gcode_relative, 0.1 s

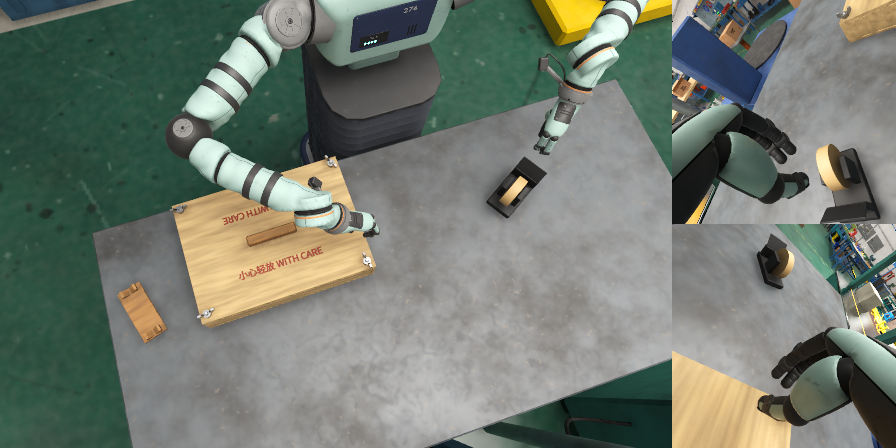R 464 -192 992, 1 0 -100, 30 95 0, 20, tips 14 23 105, 18 56 106, 3 56 105. L 411 248 1082, 0 0 -100, -81 58 0, 21, tips 13 -23 104, 18 -56 105, 3 -56 105. Base. Camera 772 -355 2091, -29 10 -95, 30 95 1

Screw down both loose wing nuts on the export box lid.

T1 G91 G1 X-2.0 Y0.5 Z0.6 A0.2 B0.4 C0.4 S21.3
